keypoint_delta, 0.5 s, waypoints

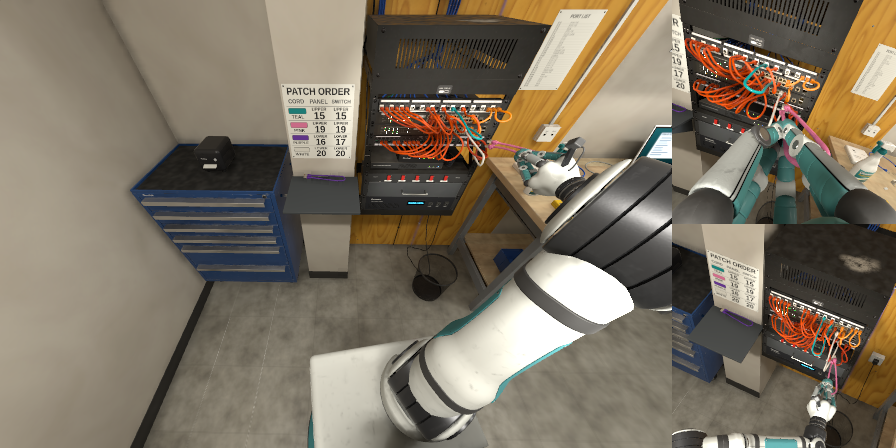R 529 330 574, -13 4 99, 79 61 7, 1, tips 0 -9 149, 8 -5 151, 8 5 151, -1 7 150, -6 -1 150. Base. Camera 1622, 0 73 69, 100 0 0

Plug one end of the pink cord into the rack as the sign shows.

R499499500481486498520516502t500522486i468512479m477475479r515473481l530508480 B500500500
